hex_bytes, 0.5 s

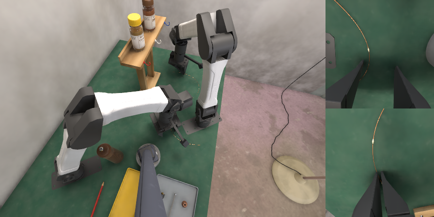R 126 614 561, -1 100 3, -45 2 -90, 7. L 25 612 192, -5 100 2, -92 -4 -39, 62. Camera 626, 0 89 46, 100 0 0

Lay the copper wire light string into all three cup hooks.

7FF8358017E38197EEFFF7FF76D80C87E8067E5FFF
